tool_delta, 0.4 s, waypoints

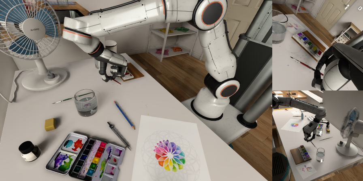R -92 397 561, 0 100 0, 76 1 65, 0, tips 25 56 154, 27 77 156, 9 64 90, -14 61 80, -31 60 73. Base. Camera 436, 4 63 77, 100 -7 0

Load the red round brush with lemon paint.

R500500490500500500500t501505498i501494497m500500499r500500500l501499501 B500500500
